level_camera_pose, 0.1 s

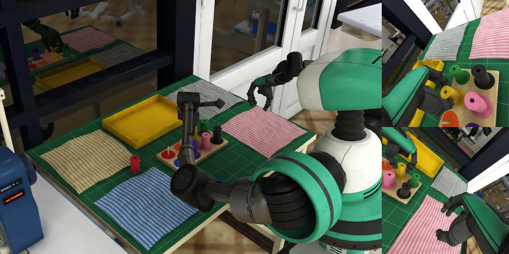R 276 814 1334, 1 100 0, -69 1 72, 38, tips 15 20 124, 24 73 125, 7 73 125, -10 41 66, -22 39 60. L 40 899 1288, 2 100 4, 0 4 -100, 22, tips 16 -28 124, 24 -66 125, 6 -64 125, -10 -43 56, -22 -41 51. Base. Camera 1764, 2 57 82, 100 -4 0
R569704584501600500431501572038t500500500i500500500m500500500r500500500l500500500 L510725572502600504500504400022t500500500i500500500m500500500r500500500l500500500 B500500500

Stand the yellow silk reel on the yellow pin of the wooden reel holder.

R569704583501600500431501572039m500501500l501500500 L510725572502600504500504400007t500494499i500503500m500503499r500501500l501500501
